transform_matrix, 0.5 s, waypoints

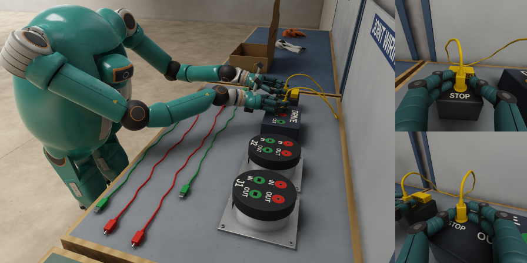R 685 178 89, 89 42 -18, 43 -90 4, 20, tips 0 -17 143, 12 20 146, -12 20 146. L 675 337 80, 98 0 -19, 0 -100 1, 29, tips 0 23 145, 12 -22 147, -12 -24 146. Base. Camera 719 -854 539, -28 82 -49, 95 32 -1
right matrix: 0.148 0.431 0.890 0.685 0.119 -0.901 0.417 0.178 0.982 0.045 -0.185 0.089; gripper: 0.020; thumb: 0.000 -0.017 0.143; index: 0.012 0.020 0.146; middle: -0.012 0.020 0.146
left matrix: 0.194 0.000 0.981 0.675 0.008 -1.000 -0.002 0.337 0.981 0.009 -0.194 0.080; gripper: 0.029; thumb: 0.000 0.023 0.145; index: 0.012 -0.022 0.147; middle: -0.012 -0.024 0.146
base: 0.000 0.000 0.000

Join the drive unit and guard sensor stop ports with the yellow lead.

right matrix: 0.178 0.425 0.888 0.654 0.127 -0.904 0.407 0.163 0.976 0.041 -0.215 0.095; gripper: 0.021; middle: -0.012 0.022 0.146
left matrix: 0.219 0.000 0.976 0.654 -0.001 -1.000 0.000 0.337 0.976 -0.001 -0.219 0.083; index: 0.012 -0.023 0.147; middle: -0.012 -0.024 0.147
